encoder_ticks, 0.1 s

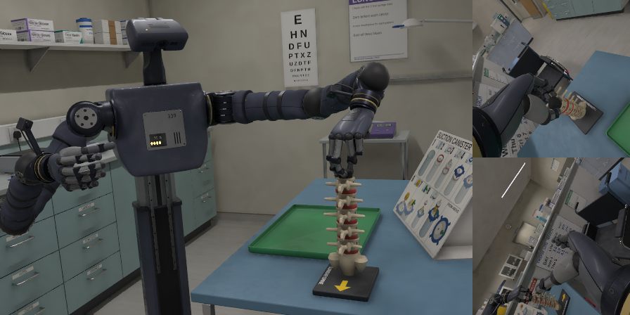R joints 15 41 2 115 -105 33 -101, 577 -237 353, 36 92 17, 93 -35 -9, 96, tips 15 -12 123, 21 106 124, 4 106 125, -13 107 122, -28 104 102. L joints 90 37 -71 50 107 -82 -55, 673 267 262, 1 0 -100, -38 93 0, 25, tips 17 -26 124, 24 -66 125, 7 -66 125, -9 -41 57, -21 -40 52. Torso joints 742. Camera 1569 -344 492, -92 36 -17, 38 92 -7
2224,2513,2075,3358,856,2422,899,96,15,-12,123,21,106,124,4,106,125,-13,107,122,-28,104,102,3067,2467,1243,2611,3271,1110,1421,25,17,-26,124,24,-66,125,7,-66,125,-9,-41,57,-21,-40,52,742

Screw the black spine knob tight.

2224,2513,2074,3356,858,2421,897,96,15,-12,123,21,106,124,4,106,125,-13,107,122,-28,104,102,3068,2463,1240,2605,3270,1109,1421,30,15,-23,124,24,-69,125,7,-70,125,-10,-41,57,-21,-40,52,742
